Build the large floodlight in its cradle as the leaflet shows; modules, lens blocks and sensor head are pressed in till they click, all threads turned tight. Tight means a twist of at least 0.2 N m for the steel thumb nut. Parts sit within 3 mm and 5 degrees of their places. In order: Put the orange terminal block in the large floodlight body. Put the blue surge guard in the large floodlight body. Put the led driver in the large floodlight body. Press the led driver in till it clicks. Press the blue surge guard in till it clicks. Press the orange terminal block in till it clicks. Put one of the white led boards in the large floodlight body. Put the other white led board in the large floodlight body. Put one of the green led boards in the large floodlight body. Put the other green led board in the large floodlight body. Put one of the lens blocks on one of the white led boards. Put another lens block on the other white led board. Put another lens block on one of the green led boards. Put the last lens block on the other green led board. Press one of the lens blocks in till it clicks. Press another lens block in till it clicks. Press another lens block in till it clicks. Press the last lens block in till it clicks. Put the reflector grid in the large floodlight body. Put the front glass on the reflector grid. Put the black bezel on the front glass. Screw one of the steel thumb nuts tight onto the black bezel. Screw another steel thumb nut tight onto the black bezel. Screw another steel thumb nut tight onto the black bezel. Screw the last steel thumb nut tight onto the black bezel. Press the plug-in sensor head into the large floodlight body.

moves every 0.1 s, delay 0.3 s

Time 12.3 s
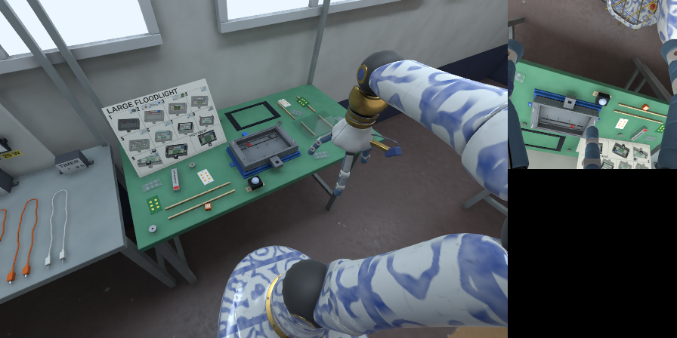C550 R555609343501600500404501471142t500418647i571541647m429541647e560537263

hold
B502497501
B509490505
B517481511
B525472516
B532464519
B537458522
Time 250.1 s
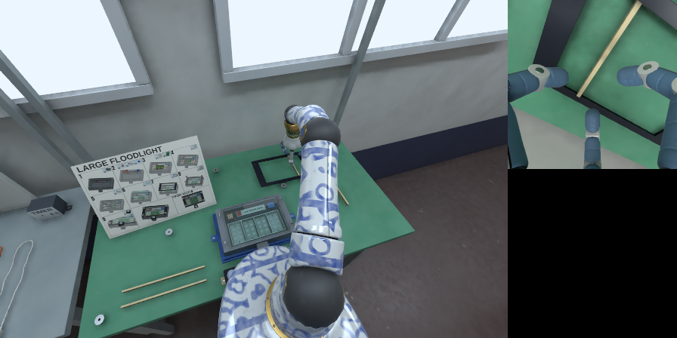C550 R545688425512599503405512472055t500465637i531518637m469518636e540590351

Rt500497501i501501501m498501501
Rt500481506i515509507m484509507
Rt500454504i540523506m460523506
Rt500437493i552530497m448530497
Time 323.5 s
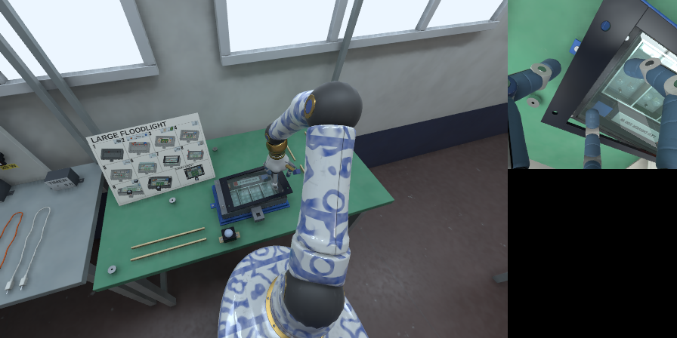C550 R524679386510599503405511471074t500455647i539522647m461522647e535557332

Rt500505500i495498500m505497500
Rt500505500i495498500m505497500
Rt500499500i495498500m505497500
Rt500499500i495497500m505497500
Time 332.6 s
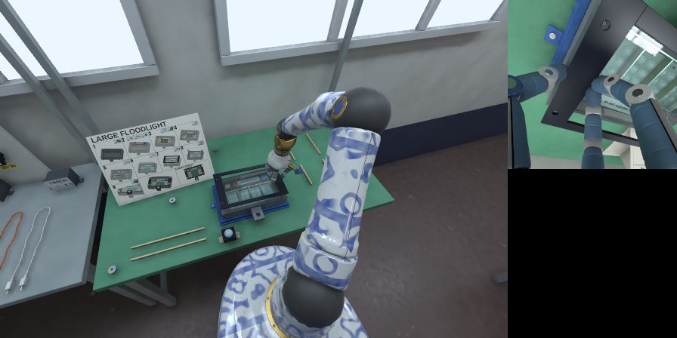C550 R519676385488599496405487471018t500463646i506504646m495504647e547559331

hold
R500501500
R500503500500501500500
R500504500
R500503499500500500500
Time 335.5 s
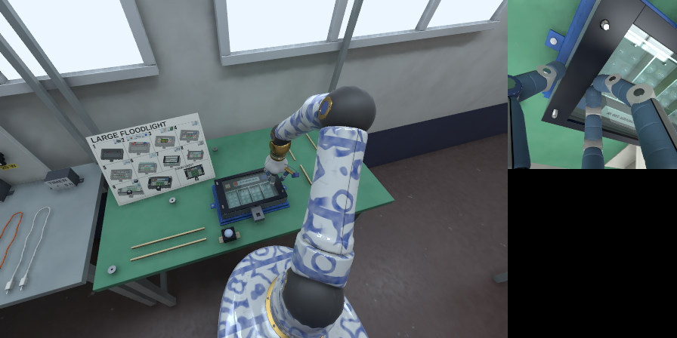C550 R519681385495600498404494472022t500461646i508505647m493505647e542560333

Rt500484500i526514500m472515500
Rt500490500
Rt500497500i511506500
Rt500502500
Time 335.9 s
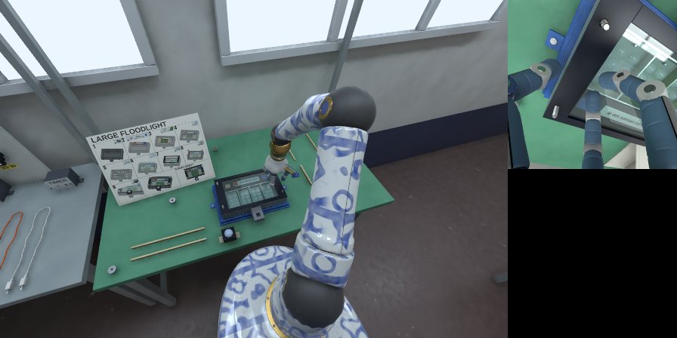C550 R519681385494600498404494472042t500453647i518511646m484510647e542560333

Rt500504500
Rt500505500
Rt500505500
Rt500505500
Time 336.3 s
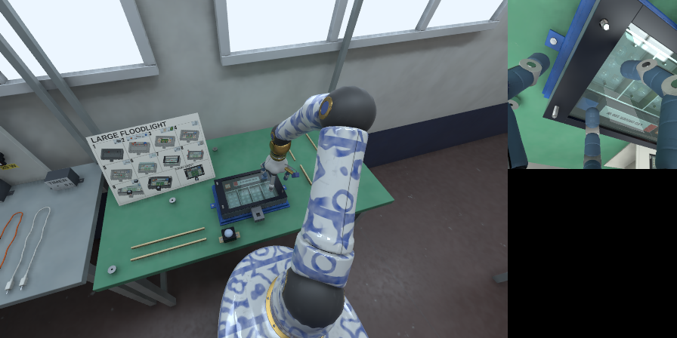C550 R519681385494600498404494472078t500444647i536521646m463521647e542560333

R500497500t500504500
R500494500t500504500
R500490499t500504500
R500487500t500505500
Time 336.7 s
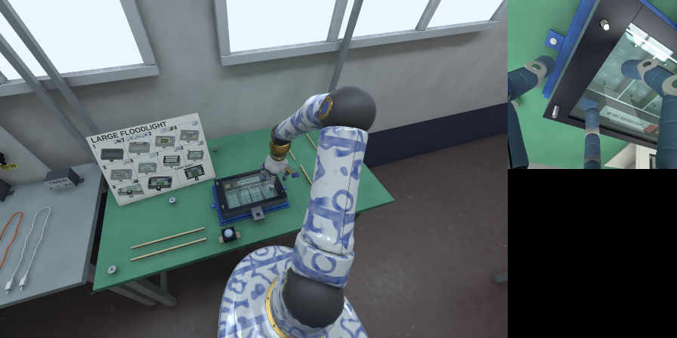C550 R519681385494600498404494472075t500450647i537521646m463522646e542560333

R500485500
R500485500
R500489500
hold
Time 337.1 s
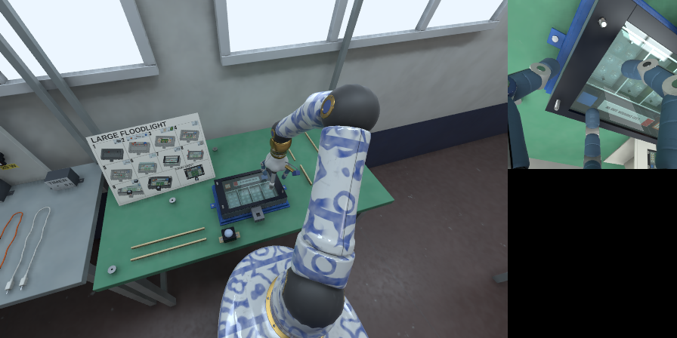C550 R519677385494600499404494472071t500455647i537521646m463522646e542558331

R500499500
hold
hold
R502495506t500506500i495497500m505497500
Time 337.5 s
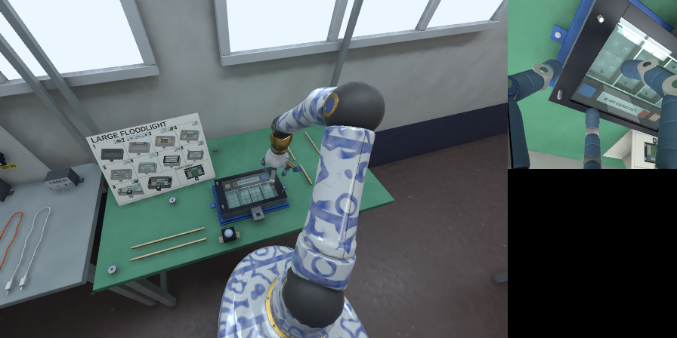C550 R519673385495600498404494472070t500457647i537521646m463522646e542555329

R504492514500499500500t500511500i490495500m510494500
R507494527501496499500t500512500i490494500m510494500
R511499539501494499500i494497500
R514503550501491498500t500504499i495497499m505497499
R516507555501489497500t500502500i499499500m501499500
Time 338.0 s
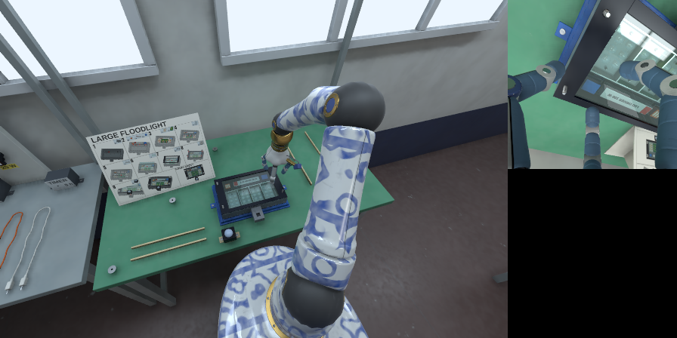C550 R520671388495600498404494471061t500462647i533519647m466520647e543556330

R515511554502489497500t500502500i499499500m501499500
R513516549502489498500t500505499i495497499m505497499
R510522537502491498500t500501500i500500501m500501500
R507527524501494498500t500503499i496498499m504498499
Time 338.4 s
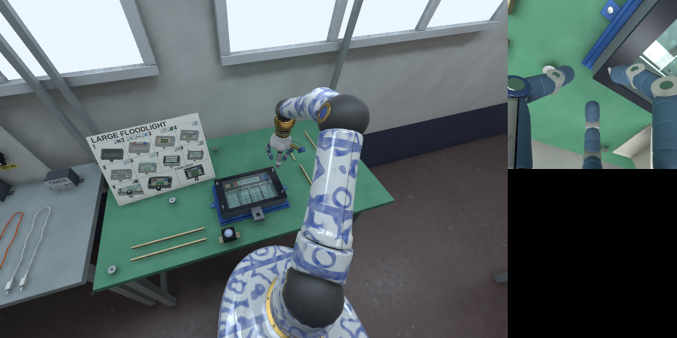C550 R525672408497600498409497459044t500470646i526515646m474515646e544569340

R503524512501497499500t500499501i501500501m500500501
R501519505502498499500
R500510501
hold
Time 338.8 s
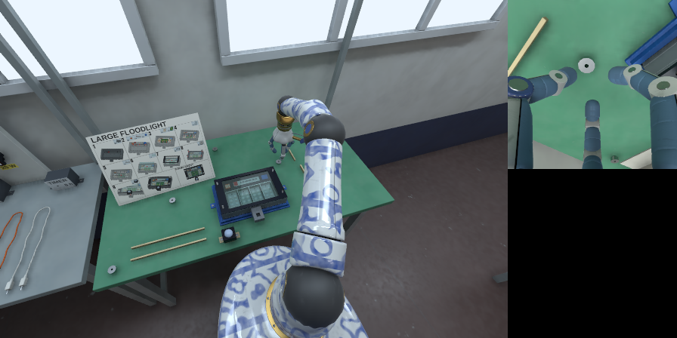C550 R530681424500600499415499448040t500473646i524514646m475514646e541589350

hold
hold
R499507500
R498514501
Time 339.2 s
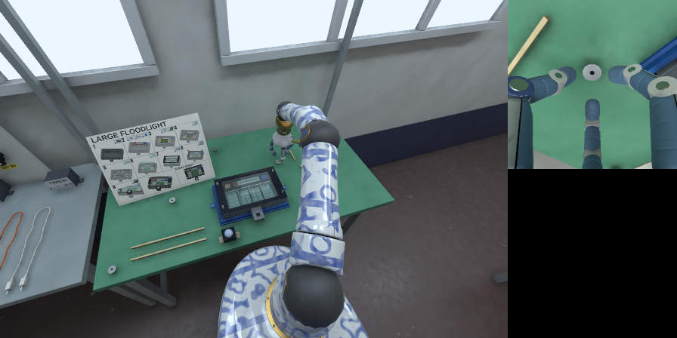C550 R530686425500600500416500446040t500472647i524514647m476514647e541592351

R497520502
R498522502
R499519501500500501500
R499513500
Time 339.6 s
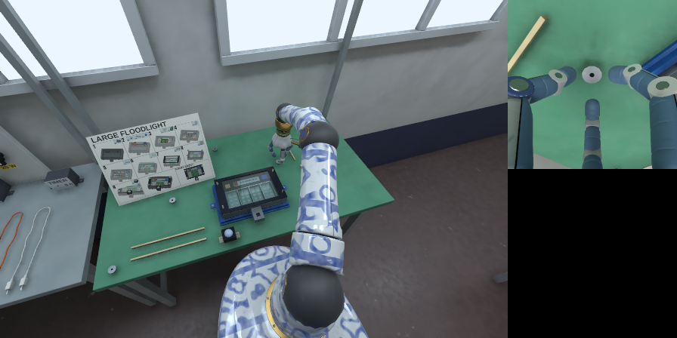C550 R530689426500600500416500447040t500472647i524514647m476514647e541594352

R500506500500500500500
hold
hold
Rt500504500i497499500m503498500
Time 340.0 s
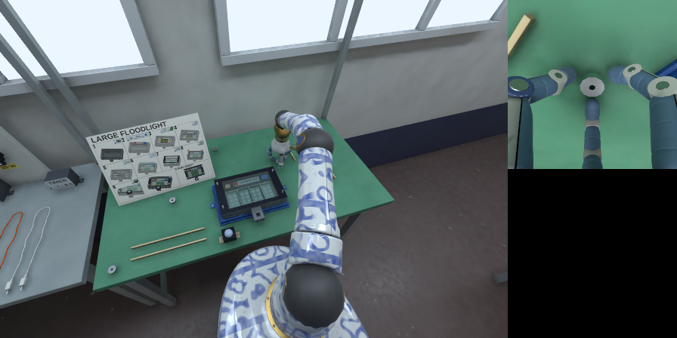C550 R529697426499600500415499447040t500472647i524514647m476514647e540600353

Rt500506500i495497500m505497500
Rt500506500
Rt500506500i495497500m505497500
Rt500506500i495497500m505497500
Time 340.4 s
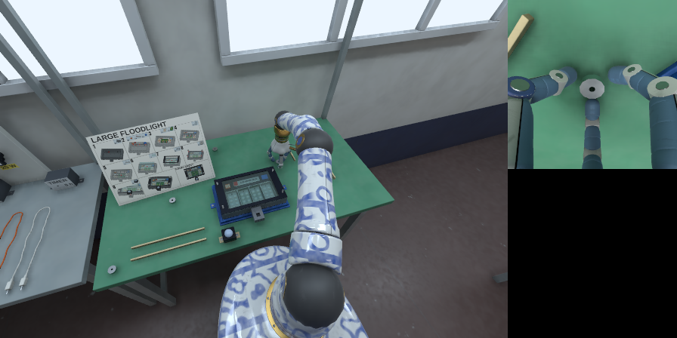C550 R529698426500600500415500447037t500474647i524513647m477513647e540601353

Rt500506500i495497500m505497500
Rt500501500i495497500m501499500
Rt500503498i497498498m503498498
Rt500506497i493496496m508495496
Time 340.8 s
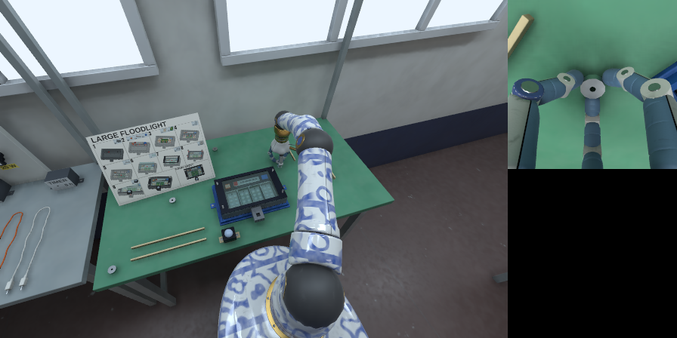C550 R529698426500600500415500447024t500481647i518510647m482510647e540601353

Rt500510495i489494494m512493494
Rt500510496i488494494m512493494
hold
Ri489493494
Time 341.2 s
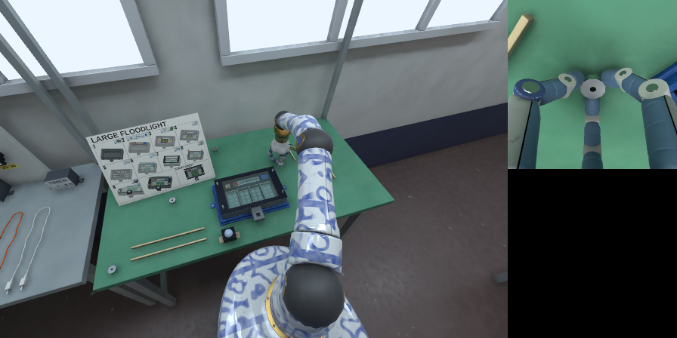C550 R529698426500600500415500447022t500482647i517509647m483510647e540601353

hold
hold
R500493500
R499485499500498500500
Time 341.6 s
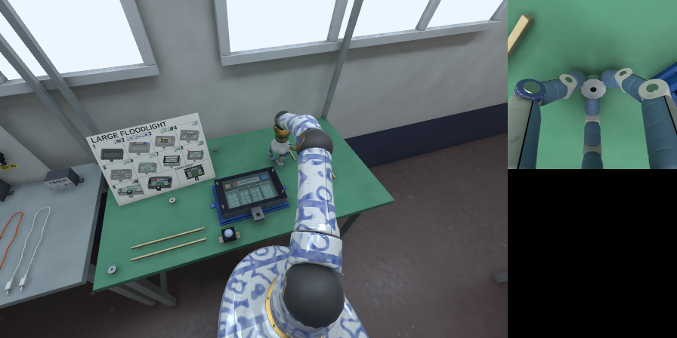C550 R529698426500600500415500447021t500483647i517509647m484509647e540601353

R498475494500488500500
R496466489500476500500
R493464480500463500500
R491467473499454500500
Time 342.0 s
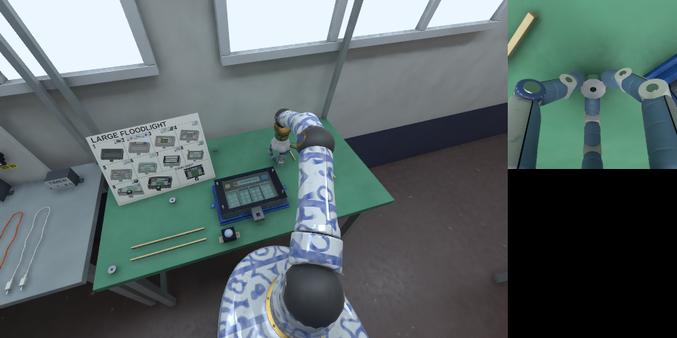C550 R529693426500600500418500443021t500483647i517509646m484509646e540598353

R489472469499452500500
R488477468499454500500
R488480468499460500500
R489483471499468500500
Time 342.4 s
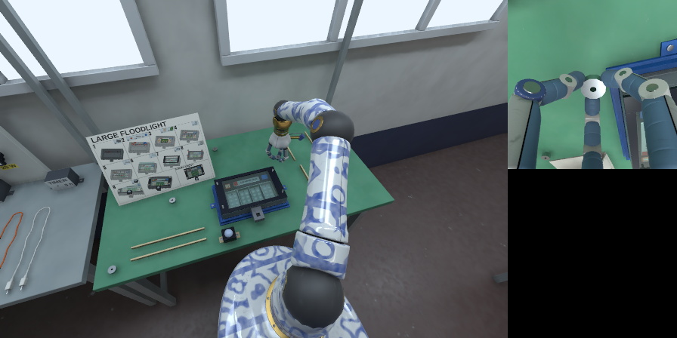C550 R526679416500600500463500407021t500483647i517509646m484509646e545582347

R491488477499480500500
R494492483499490500500
R497495491499495500500
hold
